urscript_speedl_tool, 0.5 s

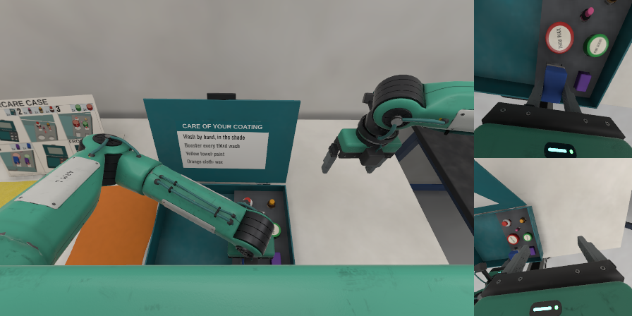R 274 465 300, 0 100 1, 100 0 0, 100. L 33 674 140, 0 100 0, 100 0 -2, 39. Base. Head 0 54. Camera 787, 0 82 58, 100 0 0

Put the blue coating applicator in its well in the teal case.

speedl(in_tool([0.000, -0.001, 0.000, 0.00, 0.00, 0.00]), a=5) # right
rq_move(24) # right
speedl(in_tool([-0.002, -0.001, 0.033, 0.00, 0.00, 0.00]), a=5) # left
rq_move(183) # left
set_base([0.000, 0.000, 0.000])
set_head([0.00, 0.00])
